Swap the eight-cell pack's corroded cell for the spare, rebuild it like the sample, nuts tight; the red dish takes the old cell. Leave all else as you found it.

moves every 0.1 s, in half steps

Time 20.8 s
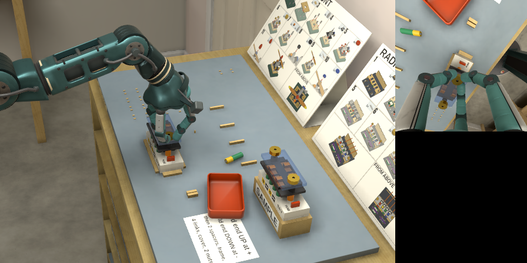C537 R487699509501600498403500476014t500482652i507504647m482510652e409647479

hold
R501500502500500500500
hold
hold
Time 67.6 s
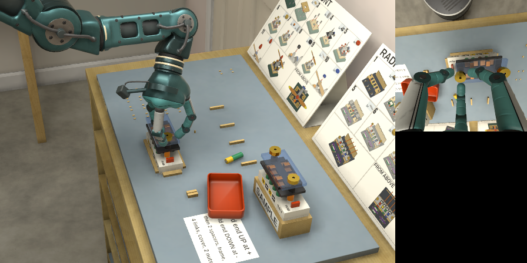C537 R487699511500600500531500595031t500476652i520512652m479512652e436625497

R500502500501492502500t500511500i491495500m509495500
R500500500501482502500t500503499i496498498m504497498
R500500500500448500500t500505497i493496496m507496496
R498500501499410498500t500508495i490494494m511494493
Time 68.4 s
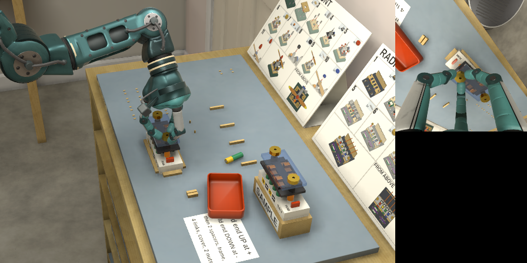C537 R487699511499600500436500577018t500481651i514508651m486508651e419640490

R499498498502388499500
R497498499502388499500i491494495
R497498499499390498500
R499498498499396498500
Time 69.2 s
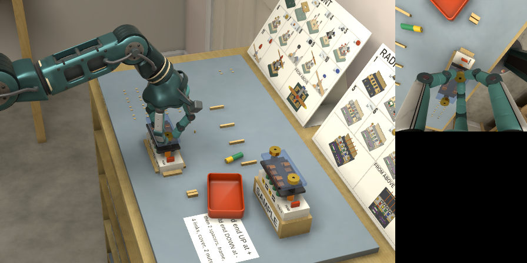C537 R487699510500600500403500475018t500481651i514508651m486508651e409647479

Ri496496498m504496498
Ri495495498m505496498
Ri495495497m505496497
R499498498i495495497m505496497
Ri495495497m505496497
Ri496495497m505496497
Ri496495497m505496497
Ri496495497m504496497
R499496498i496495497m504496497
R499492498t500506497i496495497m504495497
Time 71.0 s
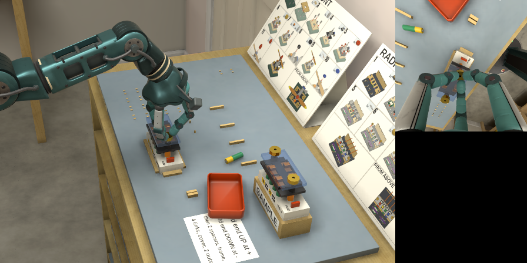C537 R487697510500600500403500476011t500486649i511507649m488507650e409647479

R500504500500508500500t500489503i510506503m490506502
R498504501500530500500t500489503m491505502
R499504503500570500500
R502500504500598500500t500498501
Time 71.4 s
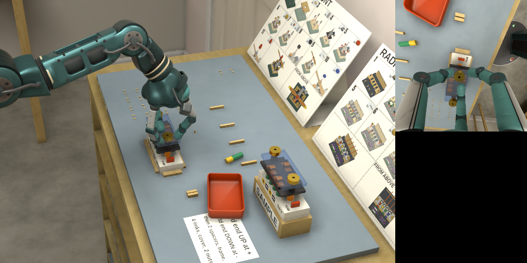C537 R486698510500600500400500502032t500475652i520512652m479512652e410646481

R501500502500610500500t500501500
R501500502500612500500t500501500
R503500501500614500500
R503500501500614500500
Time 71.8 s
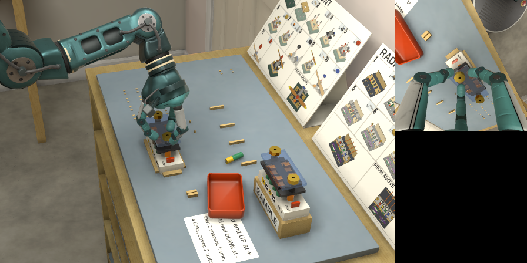C537 R486698510500600501434499575033t500475653i521512652m478512652e418641489

R503500501498612501500
R501500502498610501500
R501500502500612500500
R499500498500592500500
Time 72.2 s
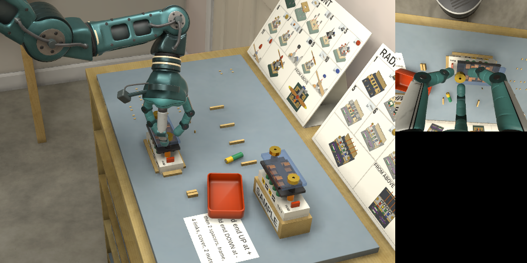C537 R487698510500600500520500598033t500475653i521512652m478512652e431630496

R501500497498548501500
R499500498
hold
hold
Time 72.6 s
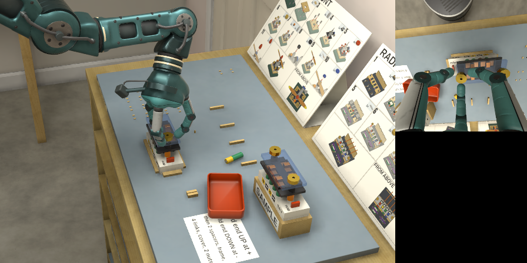C537 R486698510500600500532500595033t500475653i521512652m478512652e435626496

hold
hold
R503502501
R503502503
hold
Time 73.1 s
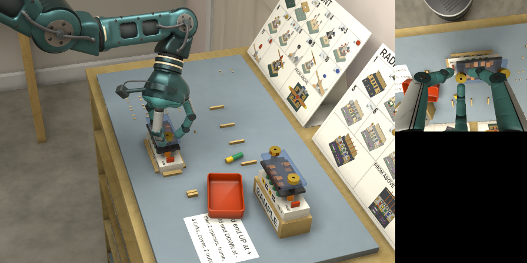C537 R487698510500600500531500595033t500475653i521512652m478512652e436625497

hold
hold
R500502500
R502504499
hold
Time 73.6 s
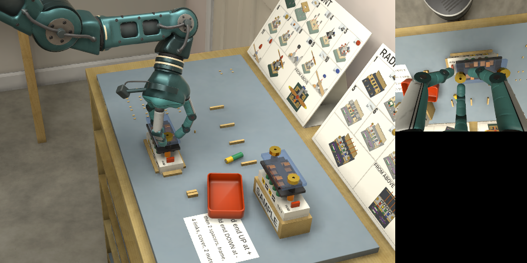C537 R487699510500600500531500595033t500475653i521512652m478512652e436625497

hold
hold
Rt500506500i495497500m504498500
R500500500502498499500t500512500i491495500m509495500
R500500500502494499500t500504500i498499500m503498500
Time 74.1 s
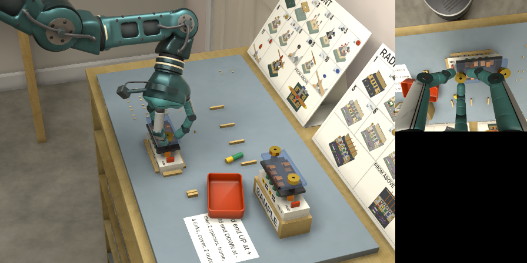C537 R487699510500600500531500595028t500478653i519511653m480512652e436625497

R500500500500484500500t500503498i495497498m505497498
R501500502500446500500t500506496i491495494m508495495
R501500502500408500500t500510495i487493493m512493494
R500500500500392500500
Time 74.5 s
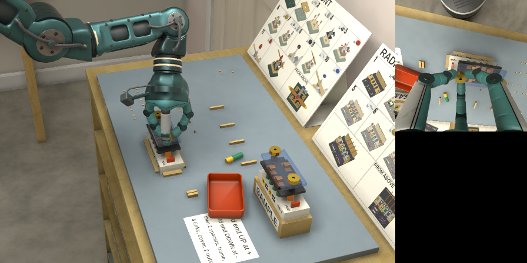C537 R487699510500600501493499600018t500482652i515508651m485509651e429632495

R498498501499390498500i490494495m510494495
R498498501499388498500
R500500500500386500500
R500500500502388499500
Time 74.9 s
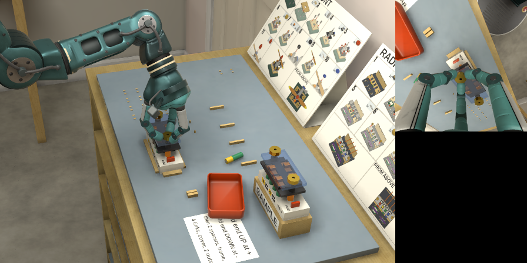C537 R487699510499600500422499562018t500482652i515508651m485509651e417642488

R500500500502390499500
R501500502500390500500
R501498502499396498500
R501498502501432497500
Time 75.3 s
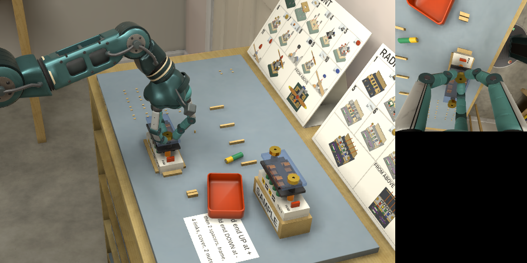C537 R487699510499600500401499487018t500482652i515508651m485509651e410646481

hold
Rt500507497i492495496m508495496
R500500500500500500500t500505498i494496497m506496497
Rt500506497i492495496m507495496
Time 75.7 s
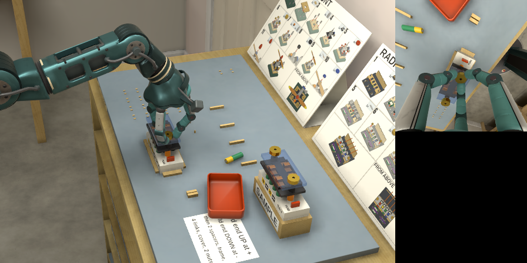C537 R487699510500600500403500476018t500482652i515509651m485509651e410646480

Rt500505498i494496497m506496497
R501496502i494496497m506495497
R501492502i494496497m506495497
R501490502i494496497m506495497
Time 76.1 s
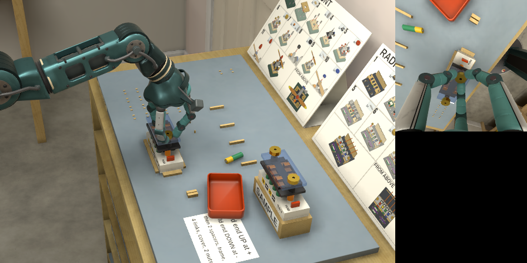C537 R487698511500600500403500476019t500482652i515508651m484509652e410646480

R500494500t500506497i493495496m507495496
Rt500507497i492495496m509494495
Rt500508496i491494495m510493494
Rt500507497i492495496m509494495
R499502498t500503499i497498499m503498499
R499508498500502500500t500499500i501500500m499500500
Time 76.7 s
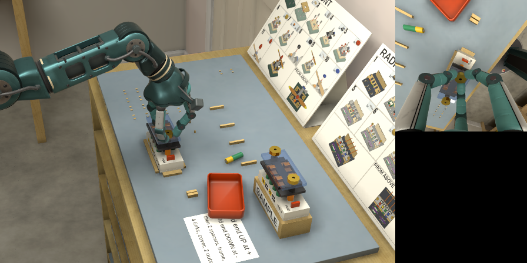C537 R487698511500600500403500476019t500482652i515508651m484509652e410646480

R500506500500506500500t500498500i501501500m499501500
R501502502500514500500t500498500i501501500m498501500
R499500503501546502500t500498500i501501499m498501500
R498500501501584502500t500497500i502501499m497502500
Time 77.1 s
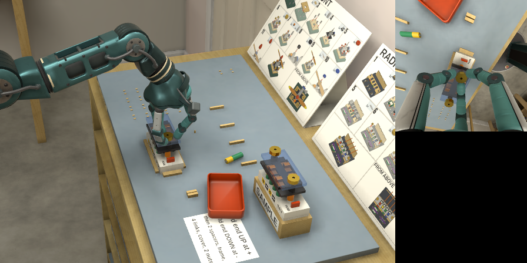C537 R487699510500600500400500492024t500480652i517510652m482510652e410646481

R500500500500604500500m498501500
R501500502499610498500t500498500i502501500m498501500
R501500502498612501500t500498500i502501501
R503500501498614501500i502501501
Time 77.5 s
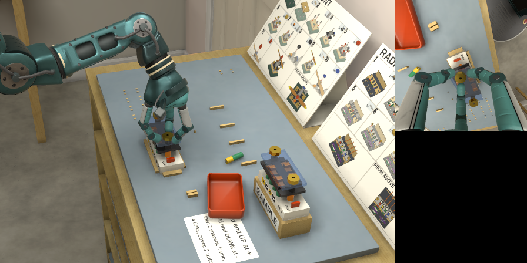C537 R487699510500600501425499566029t500477652i519511651m480511652e417642488

R503500501500612500500m499501501
R501500502500612500500
R500498500500612500500
R501498497498610501500
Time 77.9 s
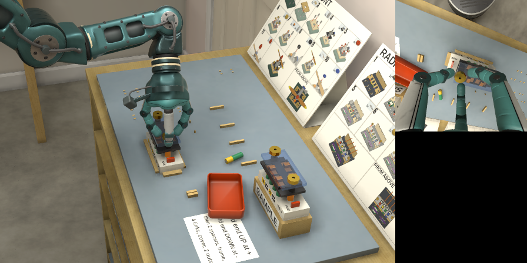C537 R487699511501600501498499600031t500476652i520512652m479512653e430631495

R501498497498574501500
R500498500500530500500
R500500500500506500500
hold
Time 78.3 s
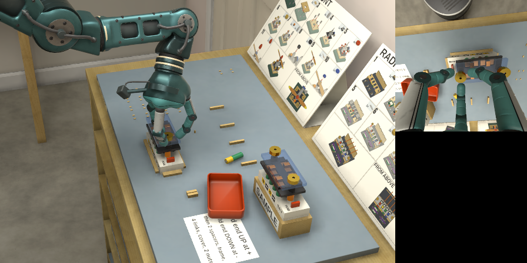C537 R487699511501600500532500595031t500476652i520512652m479512653e436625497

hold
Rt500501501i499500501m502499500
R500500500500496500500t500506501i494497501m507496500
R500500500500492500500t500508500i493496500
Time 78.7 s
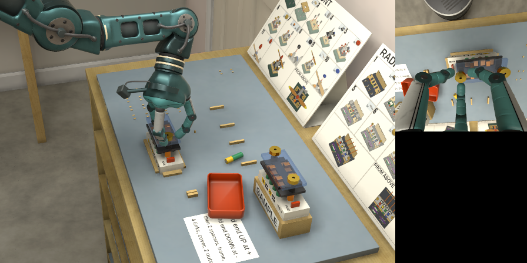C537 R487698510500600500531500595028t500478653i519511653m481511653e436625497

R498500501500484500500t500504498i494497497m506497497
R498500501502448499500t500507496i491495495m510495495
R500500500502410499500t500511494i487493492m514492492
R498500501500392500500t500510496i488493494
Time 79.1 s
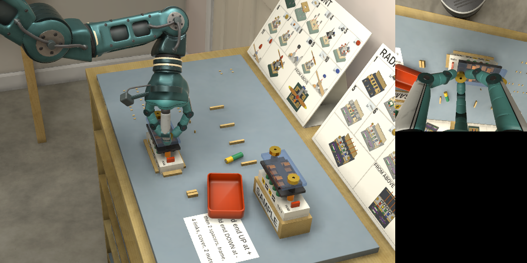C537 R487699510500600501494499600018t500482651i515509652m486508651e429632495

R498500501500388500500m512493494
R497498499500386500500
R497500499500386500500m511493494
R499500498499388498500
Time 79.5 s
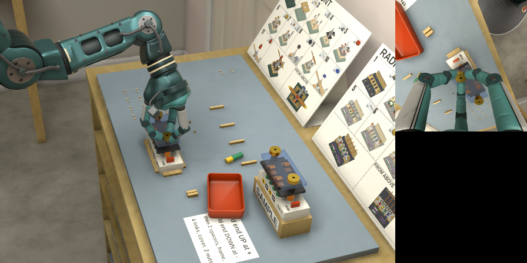C537 R487699510499600500421499562018t500482652i515508652m486508652e417642488

R500500500501390497500
R500500500500390500500
R500500500500398500500
R502500499501434497500
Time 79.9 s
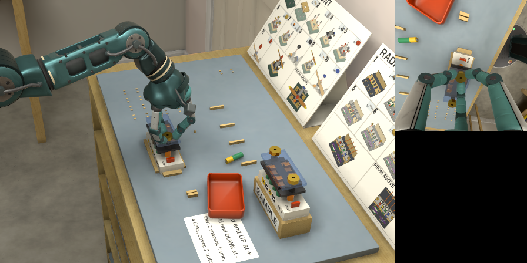C537 R487699510499600500401499487018t500482652i515509652m486508652e410646481

R502498499501474497500
R500498500500494500500
hold
Rt500507497i490494495m509494495
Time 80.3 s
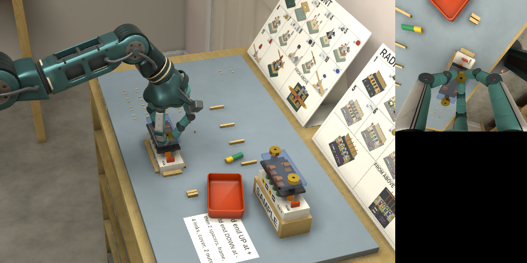C537 R487699510500600500403500475018t500482652i515509652m486508652e410647480

Rt500506498i492495496m507495497
Ri492495496m507495496
hold
R500498500t500506497i492495496m508495496
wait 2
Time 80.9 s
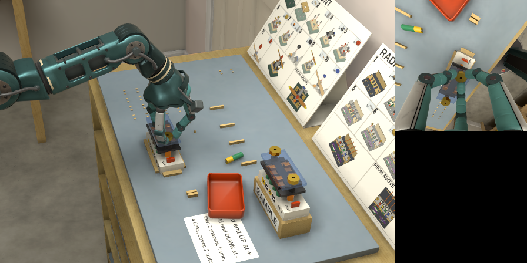C537 R487699510500600500403500475018t500482652i515509652m485508652e410647480

R499494498
R499490498
hold
R500492500t500508497i491493495m510493495
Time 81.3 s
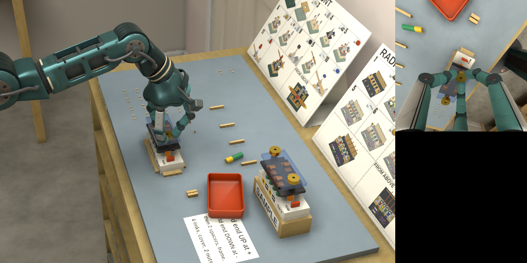C537 R487698510500600500403500475019t500482652i515509652m485509652e409647479

R499494498t500509496i489493494m512493494
Rt500510496i489492494m512492493
Ri489492494m512492493
Ri489492494m512492493
Rt500507497i492494496m509494495
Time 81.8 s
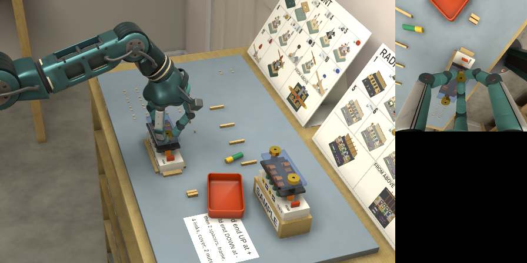C537 R487698510500600500403500475018t500482652i515508652m485509652e409647479

R499502498t500502499i497498499m503498499
R499506498500502500500t500499500i501500500m499500500
R499506498500508500500t500499500i501501500
R500502500500518500500t500498500i501501500m498501500
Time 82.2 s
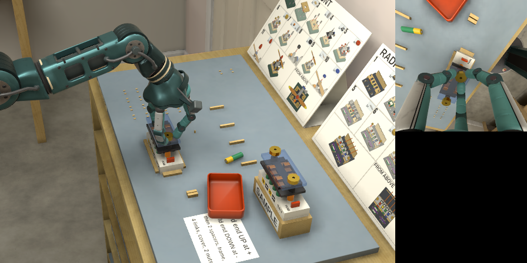C537 R487698510500600500402500480022t500480653i516509652m484509652e409647480

R500502500501552502500t500498500i502501500m498501500
R498502501501590502500t500496500i503502500m496502500
R499500503498608501500
R501498502497612499500i503502500
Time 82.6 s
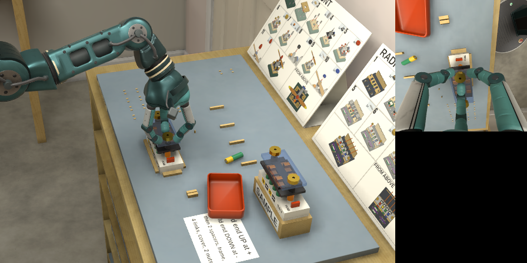C537 R487699510499600500410499543029t500476653i519511652m480511653e413644484

R501500502499612498500m498501500
R501500502500612500500
R503498501500612500500
R503498501500612500500
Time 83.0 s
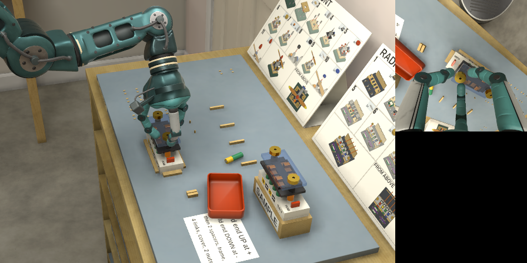C537 R487699510501600501471500596032t500476653i521512652m479512653e423637492

R502500499500612500500
R502498499498604501500
R499498498499566503500
R499498498501524502500
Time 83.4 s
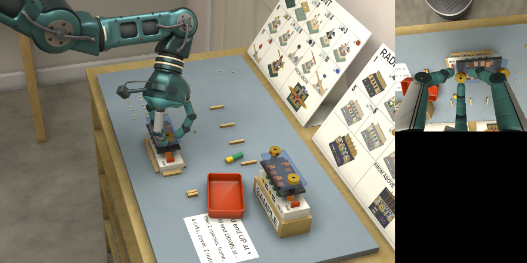C537 R487699510500600500531500595032t500476653i521512652m479512653e435626497

R499500498500504500500
hold
hold
hold
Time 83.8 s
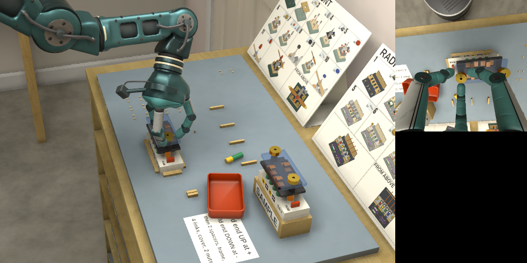C537 R487698510500600500532500595032t500476653i521512652m479512653e436625497

hold
R501502502
R501502502
hold
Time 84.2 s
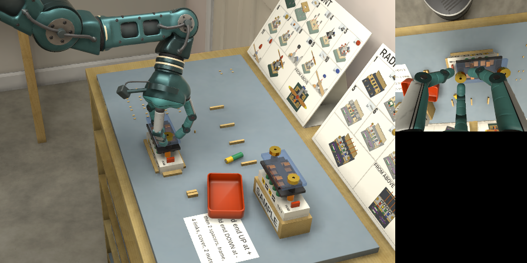C537 R487699510500600500531500595032t500476653i521512652m479512653e436625497

hold
Rt500506500i495497500m505497500
R500500500500498500500t500511500i491495500m509495500
R500500500500494500500t500504499i495497498m505497498
R500500500500482500500t500506497i491495496m509495496
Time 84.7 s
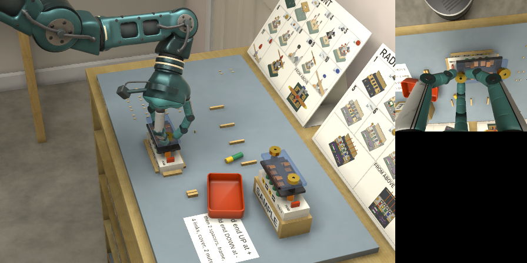C537 R487699510500600500530500596020t500482653i516509653m484509653e436625497

R500500500502446499500t500510494i488493492m512493492
R500500500502410499500i489493494m512493494
R498500501500392500500m510494494
R498498501499388498500m510494495
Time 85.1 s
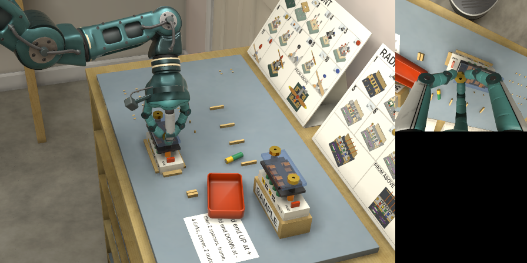C537 R487699510500600501473499596018t500482652i514508651m486508651e426635494

R500498500500388500500
R500500500500388500500
R500500500500388500500
R498500501502388499500
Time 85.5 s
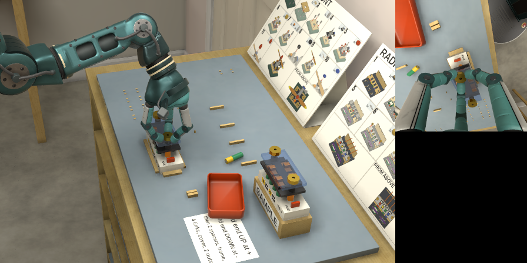C537 R487699510499600500411499545018t500482652i514508651m486508651e414643486

R500498500502390499500
R500498500501396497500
R500500500501432497500
hold
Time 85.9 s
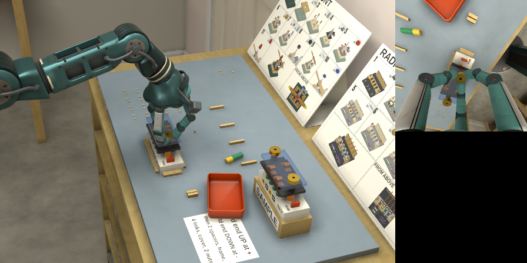C537 R487698510500600500403500477018t500482652i514508651m486508651e410646480

R500500500500496500500
Ri490493495m509493495
Ri490493495m509493495
R500496500i490493495m509493495
R500492500i490492494m509493495
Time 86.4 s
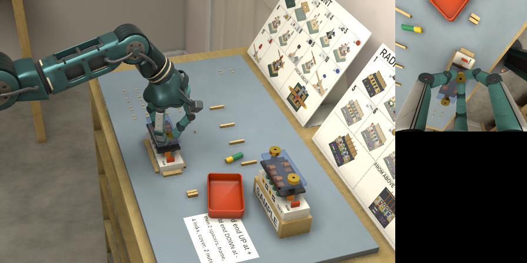C537 R487698510500600500403500475018t500482652i514508651m485508651e410647479

Ri491492494m509493495
Ri491492494m509493495
Ri491492495m509493495
Ri491492495m509493495
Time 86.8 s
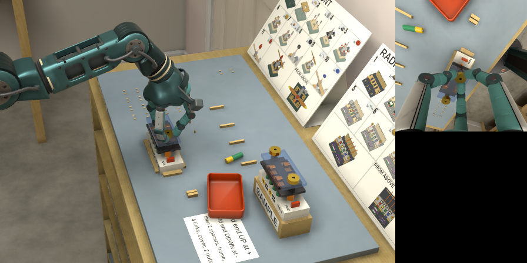C537 R487697510500600500403500476018t500482652i514508651m485508651e410646479

Ri491492495m509493495
Ri491492495m509493495
Ri491492495m509493495
R498498501i491492495m509492495
Ri491492495m509492495
Ri491492495m509492495
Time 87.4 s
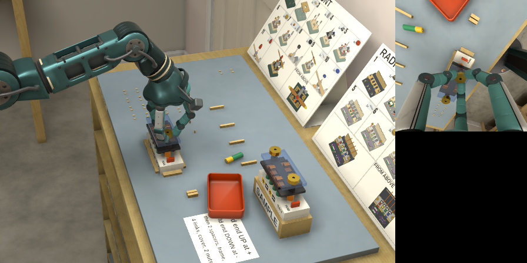C537 R487697510500600500403500476018t500482652i514508651m485508651e410647479

Ri491492495m509492495
Ri491491495m509492495
Ri491491495m509492495
R499496498i491491494m509492494
R500492496500502500500i491491494m509492494
R500488491500506500500i491491494m509492494
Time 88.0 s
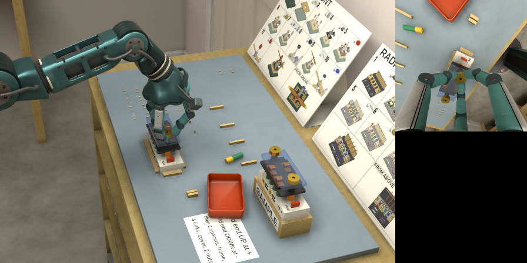C537 R487697510500600500403500476017t500482652i514508651m485508651e409647479

R503484481500510500500i492491495m508492495
R503484463500514500500i492491494m508492495
R508488444500516500500i492491494m508492495
R508494426498520501500i492491494m508492495
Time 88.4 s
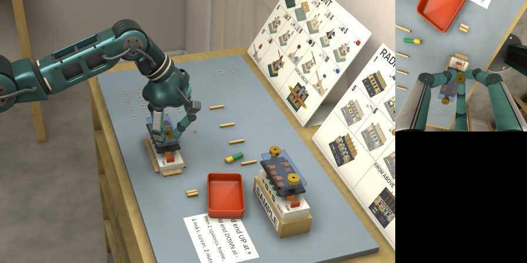C537 R488694503500600500401500485018t500482652i514508651m485508651e409647477

R510504410498520501500i492491495m508492495
R511514403500520500500i492491495m508492495
R511524403500520500500i492491495m508492495
R509536408500520500500t500510495i492491495m508492495
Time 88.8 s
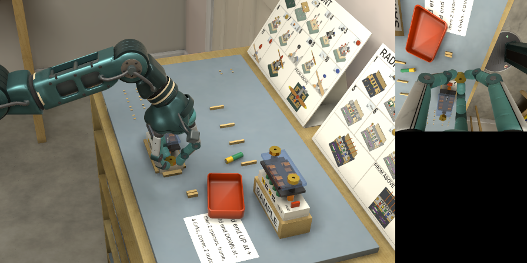C537 R490696482500600501400500501018t500482652i514508651m485508651e408648471

R507548418497518499500i492491495m508492495
R505556434497518499500i492491495m508492495
R505556452500516500500i492491495m508492495
R504550470500512500500i492491495m508492495
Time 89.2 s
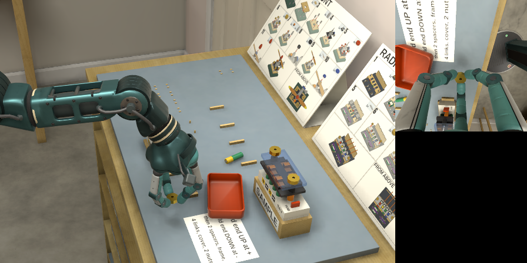C537 R491708468499600500401499514018t500482651i514508651m485508651e408648468

R503542483499508498500i492491495m508492495
R501532493497506499500i492491495m508491495
R499522498i492491495m508491495
R500514500i492491495m508491495
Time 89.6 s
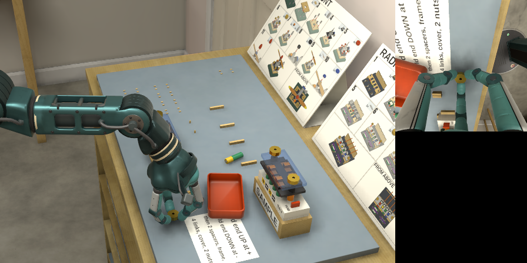C537 R492715465499600500402499519018t500482651i514508651m485508651e409648467

R500508500i492491495m507491495
Ri492491495m507491495
Ri492491495m507491495
Ri492491495m507491495
Ri492491495m507491495
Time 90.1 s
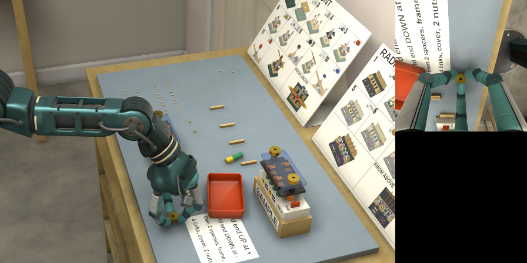C537 R492716465500600499402500519018t500482651i514508651m485509651e409648467

Rt500506498i496495498m504495498
Rt500501500i500499500m500499500
Rt500499500i501500500m499500500
Rt500499500i501501500m499501500
